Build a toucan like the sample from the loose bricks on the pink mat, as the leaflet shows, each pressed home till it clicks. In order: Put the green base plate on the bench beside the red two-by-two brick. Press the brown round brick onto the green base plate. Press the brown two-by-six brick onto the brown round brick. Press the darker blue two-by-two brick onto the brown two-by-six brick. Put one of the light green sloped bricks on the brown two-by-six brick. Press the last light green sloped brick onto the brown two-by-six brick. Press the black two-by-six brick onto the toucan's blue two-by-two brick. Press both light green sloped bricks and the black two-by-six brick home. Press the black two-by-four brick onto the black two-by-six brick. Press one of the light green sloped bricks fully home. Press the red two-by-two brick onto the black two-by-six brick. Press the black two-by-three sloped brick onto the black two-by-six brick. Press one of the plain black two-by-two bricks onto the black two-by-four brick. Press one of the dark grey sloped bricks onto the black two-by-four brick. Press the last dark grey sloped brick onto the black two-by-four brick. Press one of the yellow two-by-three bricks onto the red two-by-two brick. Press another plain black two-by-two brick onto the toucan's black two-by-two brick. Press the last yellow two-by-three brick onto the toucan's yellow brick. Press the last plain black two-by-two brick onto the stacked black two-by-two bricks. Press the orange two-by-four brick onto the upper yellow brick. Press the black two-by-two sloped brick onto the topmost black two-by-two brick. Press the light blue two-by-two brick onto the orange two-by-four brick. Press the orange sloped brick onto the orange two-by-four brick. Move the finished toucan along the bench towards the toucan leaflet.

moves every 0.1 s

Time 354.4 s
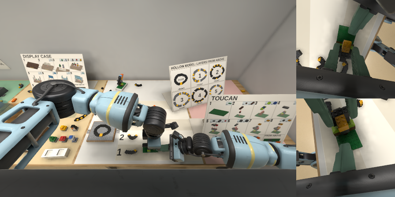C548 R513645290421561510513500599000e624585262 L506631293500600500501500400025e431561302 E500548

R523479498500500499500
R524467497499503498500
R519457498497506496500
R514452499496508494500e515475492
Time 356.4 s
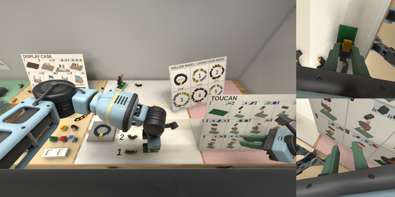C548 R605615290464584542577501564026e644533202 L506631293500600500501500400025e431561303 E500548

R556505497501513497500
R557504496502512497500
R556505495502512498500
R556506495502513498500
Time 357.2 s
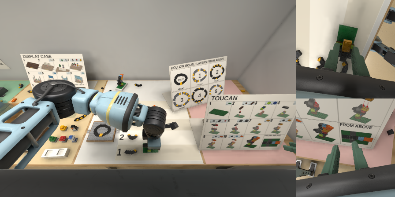C548 R654619285487582556595494531026e641534192 L506631292500600500501500400025e431561303 E500548

R556496500504513499500e502511501
R554491506504512499500e503510505
R550489511504511499500
R539506512504510499500
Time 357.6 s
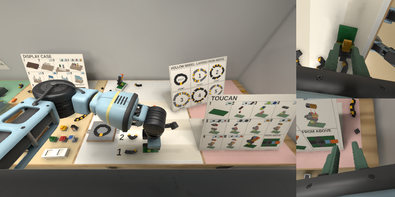C548 R677616287498578562599492513026e642540194 L506631293500600500501500400025e431561303 E500548

R525525511504509499500
R513530511
R505524511501502499500
R500514507
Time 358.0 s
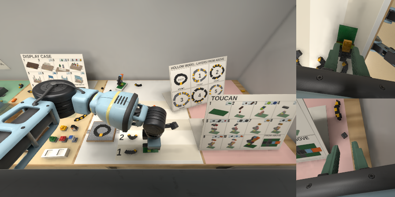C548 R684626292504576565599491505026e644545202 L506631293500600500501500400025e431561303 E500548

R499505502
hold
hold
R499511510494496503509
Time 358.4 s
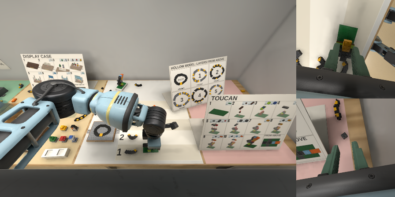C548 R684627293504576565599490505026e645546203 L506631293500600500501500400025e431561303 E500548

R499521520489491505500
R498524524488489505500
R498520520490491504500
R498515514494495502500
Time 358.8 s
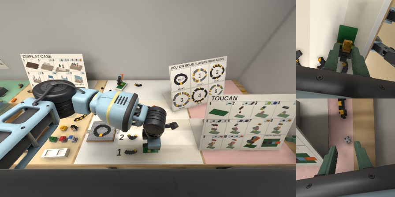C548 R683636301490585552598499519035e646549222 L506631292500600500501500400025e431561302 E500548

R499511509
R500510506
R499510506
R499511506
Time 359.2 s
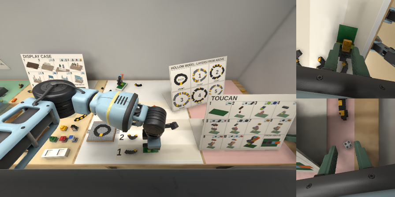C548 R683640304489586550598500520035e646551230 L506631293500600500501500400025e431561303 E500548

R499510506
R499510505
R499508505
R499505503
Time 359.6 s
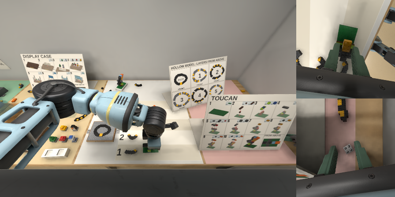C548 R682645307489586550598500520035e645553234 L506631293500600500501500400025e431561303 E500548

hold
hold
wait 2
R500502500
R500503500
